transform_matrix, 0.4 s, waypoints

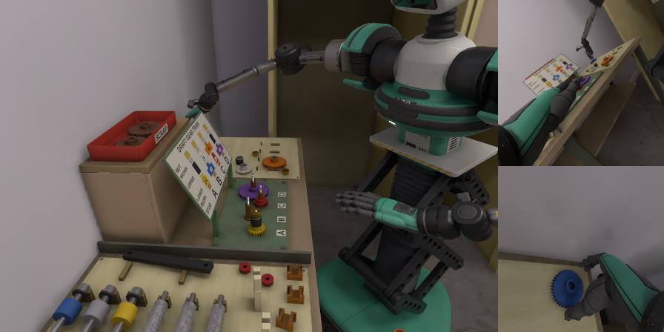R 464 -744 42, 1 0 -100, 42 -91 1, 89, tips 15 -5 125, 24 99 125, 6 99 125, -10 40 66, -22 39 60. L 318 108 51, 15 -44 -88, -31 83 -47, 30, tips 55 -104 74, 27 -144 97, 4 -153 102, -17 -145 98, -40 -122 85. Base. Camera 841 496 547, -40 -79 -47, -88 47 -3
right matrix: 0.905 0.425 0.010 0.464 0.425 -0.905 -0.002 -0.744 0.008 0.006 -1.000 0.042; gripper: 0.089; thumb: 0.015 -0.005 0.125; index: 0.024 0.099 0.125; middle: 0.006 0.099 0.125; ring: -0.010 0.040 0.066; little: -0.022 0.039 0.060
left matrix: -0.940 -0.306 0.151 0.318 -0.341 0.829 -0.444 0.108 0.011 -0.469 -0.883 0.051; gripper: 0.030; thumb: 0.055 -0.104 0.074; index: 0.027 -0.144 0.097; middle: 0.004 -0.153 0.102; ring: -0.017 -0.145 0.098; little: -0.040 -0.122 0.085
base: 0.000 0.000 0.000

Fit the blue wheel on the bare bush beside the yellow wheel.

right matrix: 0.901 0.433 0.009 0.471 0.433 -0.901 0.000 -0.740 0.008 0.004 -1.000 0.012; index: 0.024 0.098 0.125; little: -0.021 0.039 0.060
left matrix: -0.940 -0.306 0.151 0.318 -0.340 0.829 -0.444 0.108 0.011 -0.469 -0.883 0.051; thumb: 0.056 -0.104 0.074; index: 0.027 -0.143 0.097
